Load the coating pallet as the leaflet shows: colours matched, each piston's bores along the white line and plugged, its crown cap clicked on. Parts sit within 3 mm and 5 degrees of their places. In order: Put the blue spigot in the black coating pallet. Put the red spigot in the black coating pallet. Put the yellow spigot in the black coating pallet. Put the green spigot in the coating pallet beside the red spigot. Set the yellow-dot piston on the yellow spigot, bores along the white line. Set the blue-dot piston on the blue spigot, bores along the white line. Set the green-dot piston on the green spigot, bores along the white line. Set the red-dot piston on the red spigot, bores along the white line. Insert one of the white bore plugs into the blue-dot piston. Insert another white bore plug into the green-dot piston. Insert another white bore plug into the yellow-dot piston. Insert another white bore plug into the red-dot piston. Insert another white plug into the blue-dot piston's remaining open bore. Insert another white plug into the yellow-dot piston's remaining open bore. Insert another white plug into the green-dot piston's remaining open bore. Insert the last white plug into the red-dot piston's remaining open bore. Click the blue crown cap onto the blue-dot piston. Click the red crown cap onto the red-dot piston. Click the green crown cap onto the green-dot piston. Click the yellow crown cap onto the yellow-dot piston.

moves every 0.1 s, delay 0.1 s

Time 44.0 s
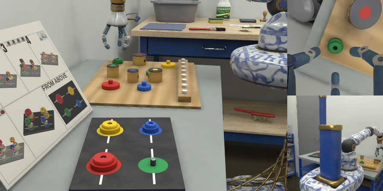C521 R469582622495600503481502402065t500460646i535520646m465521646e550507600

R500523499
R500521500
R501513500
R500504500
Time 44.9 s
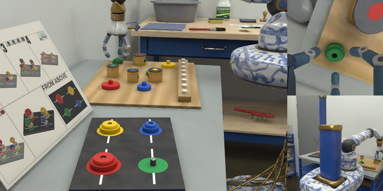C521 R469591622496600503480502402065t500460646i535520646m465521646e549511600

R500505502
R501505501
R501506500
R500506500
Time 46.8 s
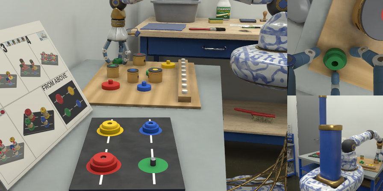C521 R469598623496600502480501402064t500460646i534520646m465521646e548515601

Rt500505500
Rt500505500i495497500m504498500
R500500500t500504500m504498500
Rt500504500i496497500m504498500
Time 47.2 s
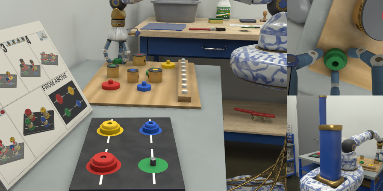C521 R469598623496600502480501402053t500466646i530518647m470517646e548515601

Rt500504500i496497500m504498500
Rt500504500i496497500m504498500
Rt500504500i496498500m504498500
Rt500501500i498499500m501499500
Rt500505498i492496497m507496497
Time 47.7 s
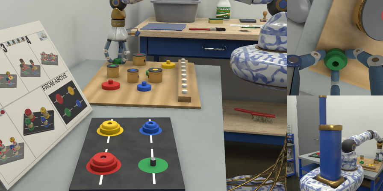C521 R469598623496600502480501402043t500471647i526515647m474515647e548515601

Rt500510496i486492494m514492494
Rt500513495i483490493m517490493
Ri484491493m516491493
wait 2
R500489500
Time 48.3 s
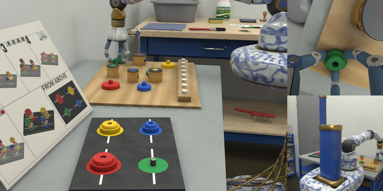C521 R469598623496600502480501402041t500472646i525514646m475514646e548515601

R501477497
R504467487
R508464474
R513471458
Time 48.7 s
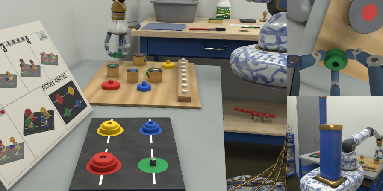C521 R470588619495600502480501402041t500472646i525514646m475514646e550508600

R517481445
R518491439
R519496438
R519499437
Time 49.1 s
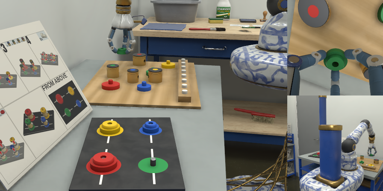C521 R477581596495600502480501402041t500472646i525514646m475514646e555490590

R518500438
R518501438
R519502438
R519502439
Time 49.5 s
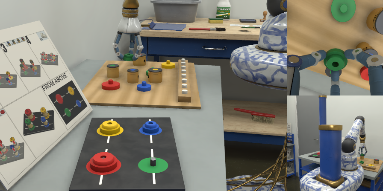C521 R485582570495600502480501402041t500472646i525514646m475514646e559481578

R519503438500500500500
R519503437
R518504438
R518504438
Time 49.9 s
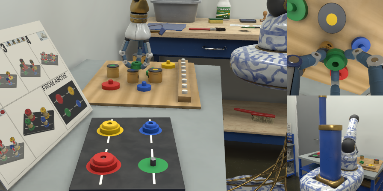C521 R493583544495600502480501402041t500472646i525514646m475514646e562478566

R519504438
R519504438
R519504438
R518503439i484493494m515490494
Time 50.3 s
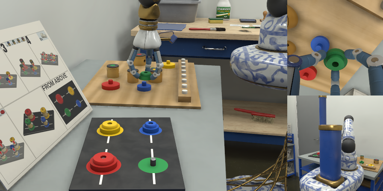C521 R501585518495600502480501402041t500472646i525514646m475514646e564479552

R518503438
R518504437
R518504438
R518503443
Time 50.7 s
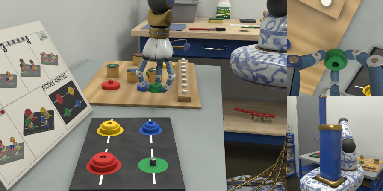C521 R508587492496600502480501402041t500472646i524515646m475514646e566485539

R516503448
R512502459
R509501470
R505500484i485491494m517492493
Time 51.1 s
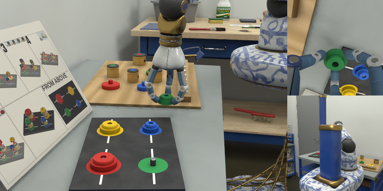C521 R514588472496600502480502402041t500472646i524515646m474514646e568493526

hold
hold
hold
hold
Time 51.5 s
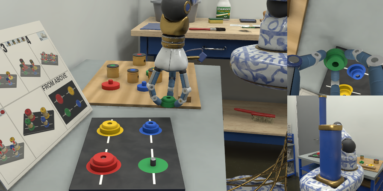C521 R515588469496600502480501402041t500472646i525514646m475515646e568495524

hold
B500503500
B500509500
B500516500
B500523500
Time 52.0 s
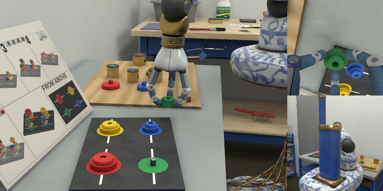C521 R515588467495600502480501402041t500472646i525514646m475515646e568495523

B500529500
B500533500
B500538500
R500500500 B500542500
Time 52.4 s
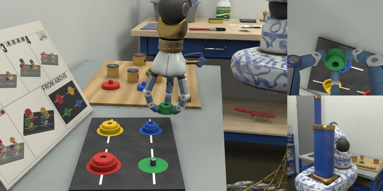C521 R512588455495600502480501402041t500472646i525514646m475515646e566495512

B500545500
B500546500
B500547500
B500545500
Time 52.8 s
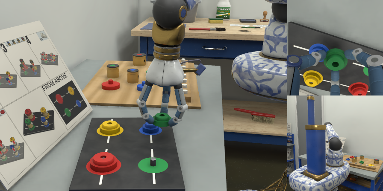C521 R509588436495600502480501402041t500472646i525514646m475515646e562495493

B500544500
Rm516490493 B500542500
B500539500
B500534500
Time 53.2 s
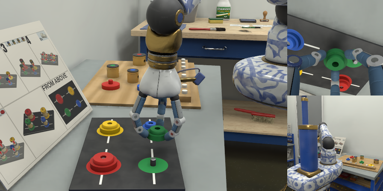C521 R505588418495600502480501402041t500472646i525514646m475514646e559495475

B500528500
B500522500
B500516500
B500510500
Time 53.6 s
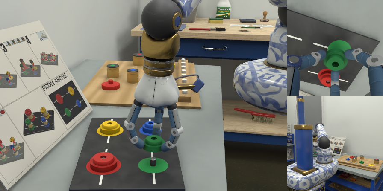C521 R503588407496600502480501402041t500472646i525514646m475514646e556495463

hold
hold
hold
R500501500
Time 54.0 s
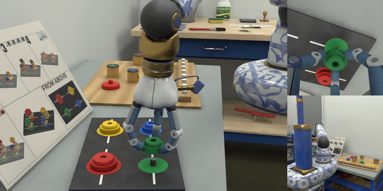C521 R503588406495600502480501402041t500472646i525514646m475514646e556495461

R500503500
R501504501
R501505501
R500505500
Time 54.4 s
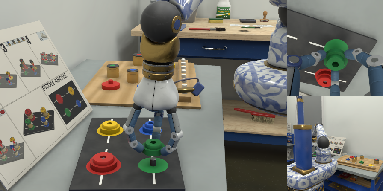C521 R503589406496600502480501402041t500472646i525514646m475514646e556495461

R500506500
R500506500
R500506500
R500505500
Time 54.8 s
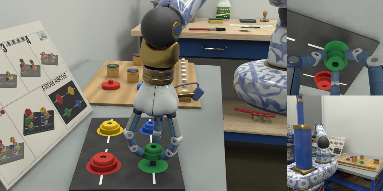C521 R503592406495600502480501402041t500472646i525514646m475514646e555496461

R500505500
R501505500
R500505500
R500505500
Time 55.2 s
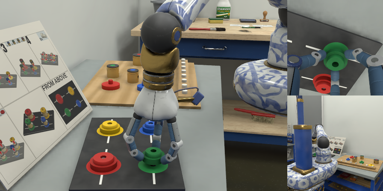C521 R503594406495600502480501402041t500472646i525514646m475514646e555498460

R500506501
R500506501
R500506501
R500504500
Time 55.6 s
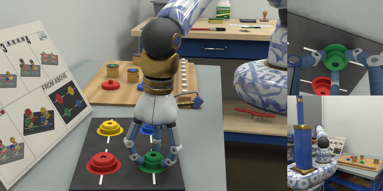C521 R503597406495600502480501402041t500472646i525514646m475514646e555499460

R500502500
hold
hold
R500500500
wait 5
R500499500t500506498i492496497m508495497
Rt500501500i499500500m501500500
R500498500t500499500i501500500m499500500
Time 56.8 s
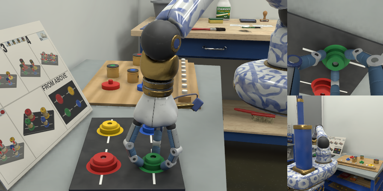C521 R503598406496600502480501402042t500472646i525514646m475514646e554500460

R500495500t500498500i501501500m499501500
R500487500t500498500i502501500m499501500
R501478501t500498500i502501500m498501500
R501462503t500492500i507504500m493504500
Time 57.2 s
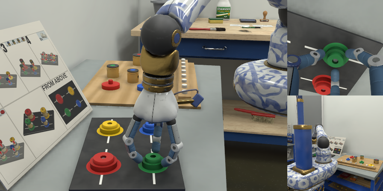C521 R503594406495600502480501402047t500469646i527516646m473516647e555498460

R500448507t500489500i509505500m490505500
R500442519500500499500t500491500i508505500m492505500
R501446533t500495500
R501456549
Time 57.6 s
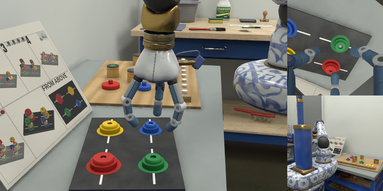C521 R503573411496600501480500402067t500459646i536521647m464521647e558487465

R503468560
R503479566500500498500
R503486569
R503491570
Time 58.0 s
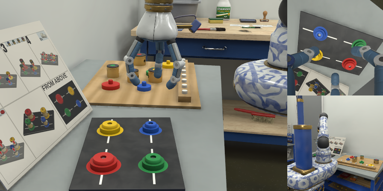C521 R504561436496600500480500402070t500458646i537521646m463521647e564470481

R503495570501500498500
R503498571
R502500570
R503501569
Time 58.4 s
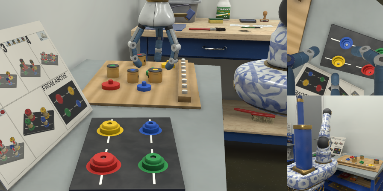C521 R505559465497600500481500402070t500458646i537521646m463521647e571461496

R504503569500500499500
R503505570
R503506569
R503508568501500498500
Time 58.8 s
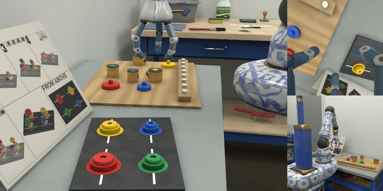C521 R506561494498600500481499402070t500458646i537521646m463521647e576457507

R503510568
R502513568
R503515567500500500500
R503519566
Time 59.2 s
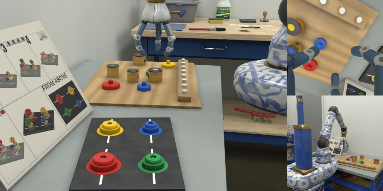C521 R507565523499600500481500402070t500458646i537521646m463521647e576457516

R502523563
R502529556e482515522
R502534547501500499500
R502533531
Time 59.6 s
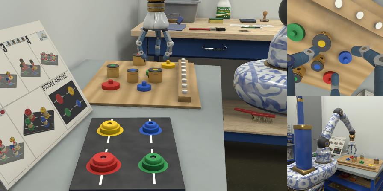C521 R508576548500600500481500402070t500458646i537521646m463521647e570462527

R501528515
R500515504
R500505501
hold
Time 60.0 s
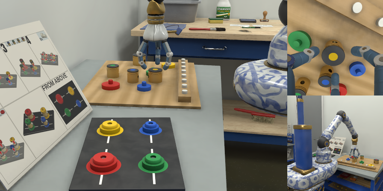C521 R509585554501600500481500402070t500458646i537521646m463521647e564468532

hold
R500500499
R499502501
R499503502499501501500
R499504502
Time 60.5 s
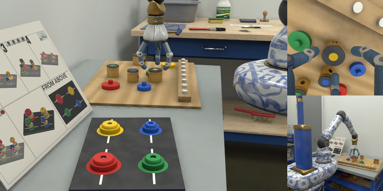C521 R509586555500600500481501402070t500458646i537521646m463521647e564468532

R499504501
R499505500
R500505500
R501505500
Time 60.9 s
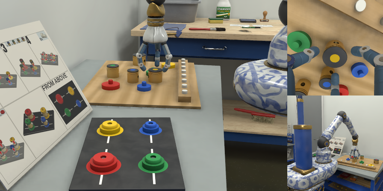C521 R508588555500600500480499402070t500458646i537521646m463521647e563469533

R500505500
R500505500
R500505500
R500505500
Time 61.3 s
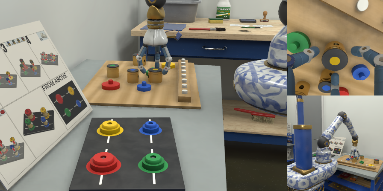C521 R508590555500600500480499402070t500458646i537521646m463521647e562470534

R500505500
hold
hold
hold
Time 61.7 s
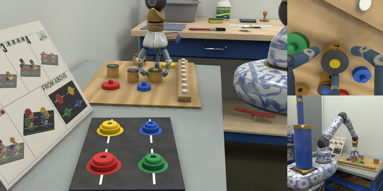C521 R508592555500600500480500402070t500458646i537521646m463521647e561471534

Rt500505500i496497500m504497500
hold
Rt500505500i496498500m504497500
Rt500505500i496498500m504498500
Rt500505500i496498500m505498500
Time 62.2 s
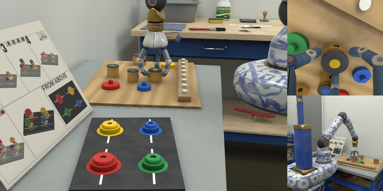C521 R508592555500600500480500402061t500462646i534519647m466519647e561471534

Rt500505500i496498500m505498500
Rt500505500i496498500m504498500
R500500500t500499500i496498500m504497500
Ri499499500m504497500
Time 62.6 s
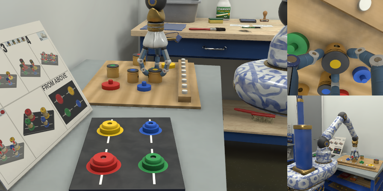C521 R508592555500600500480500402050t500468647i529517647m472517647e561471534

Rt500505498i495497498m506497498
Rt500512497i488493496m512494496
Rt500516495i483490493m517491492
Rt500514496m516490493
Ri483490493
hold
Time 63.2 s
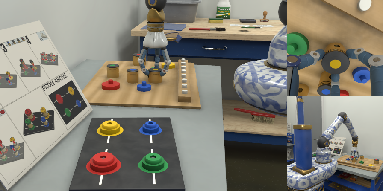C521 R508592555500600500480500402046t500469646i528516646m474515646e561471534

Ri483491494
hold
R500494500500499500500
R500483499500498500500
R497475491500493500500
R493472478500485500500
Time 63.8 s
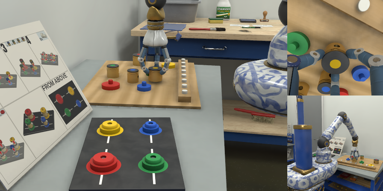C521 R508589555500600500481500402046t500469646i527516646m474515646e563469534

R489477465500479500500
R486483455500477500500
R485490449500477500500
R484493445500477500500
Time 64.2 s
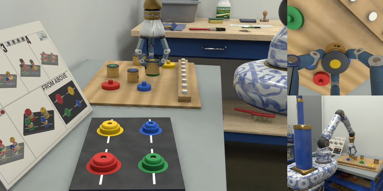C521 R504580542500600500508500400046t500469646i527516646m474515646e566465528

R483495444500478500500
R483497444500479500500
R483498442499480500500
R483498443499480500500e486508479
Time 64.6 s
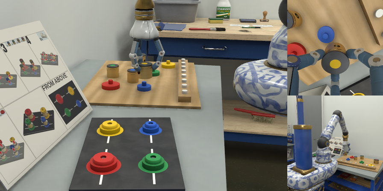C521 R497578518500600500539501408046t500469646i527516646m474515646e562466521

R483498442499480500500
R483500441500481500500
R483501442500481500500m516492494
R482501442499481501500
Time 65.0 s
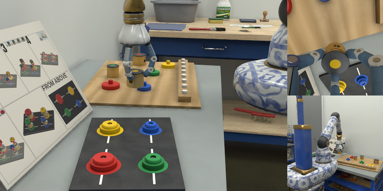C521 R490577494501600500564500423046t500469646i527516646m474515646e556471512

R482502441499482501500
R482503440499482501500
R483504442500483500500
R484506446500484501500
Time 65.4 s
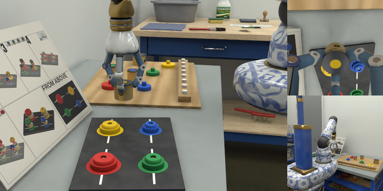C521 R483578469501600500582499443046t500469646i528516646m474516646e548480502

R486508454499486501500
R490510468499490501500
R494509482499494501500
R498504492
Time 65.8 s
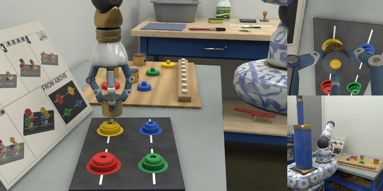C521 R477582450501600500592499461046t500469646i528516646m474516646e542492491

hold
hold
hold
hold
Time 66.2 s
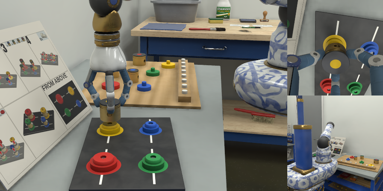C521 R476583448500600499593500463046t500469646i528516646m474516646e541494490

R500500501i482492494
R500502501501500500500
R499503501501501500500
R499504500501501500500
R499505500
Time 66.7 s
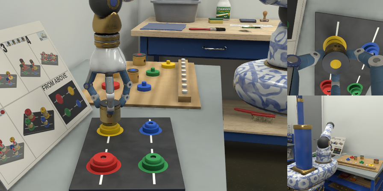C521 R476584448500600500593500462046t500470646i527517646m474516646e541494489

R500505500
R500505500
R500505500
R500505500
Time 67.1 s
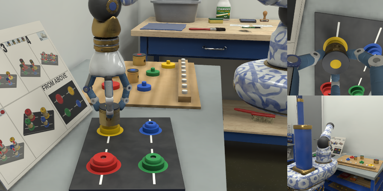C521 R476586448500600501592500462046t500470646i527517646m474516646e540496489

R500505500
R501504500
R500502500
hold
